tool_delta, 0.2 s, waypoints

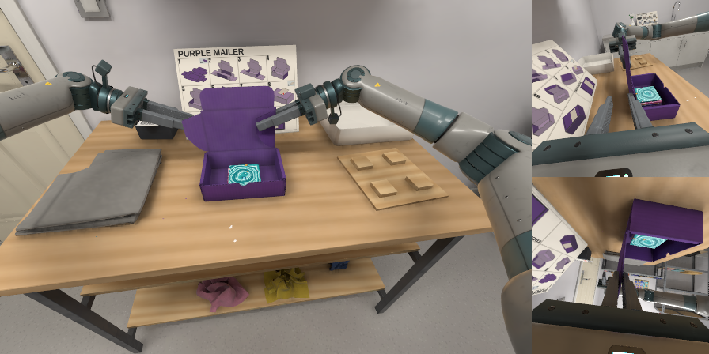R -13 313 556, -92 37 -11, 12 0 -99, 9. L -218 313 570, 92 37 10, 11 0 -99, 36. Base. Camera 462, 0 68 74, 100 0 0

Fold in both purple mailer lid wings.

R500500500500500500491 L505530509500500500500 B500500500
